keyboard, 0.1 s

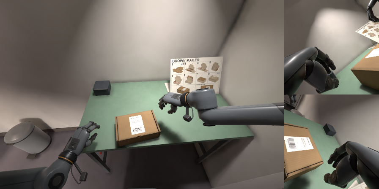R 128 468 362, -5 99 16, -74 -14 66, 26, tips 17 25 124, 25 68 124, 6 68 124, -15 69 121. L -235 517 261, 18 69 70, -16 73 -67, 22, tips 17 -27 123, 25 -67 125, 6 -66 124, -13 -40 67. Base. Head -1 45. Camera 652, 0 70 71, 100 0 0

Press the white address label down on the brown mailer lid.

R> x1
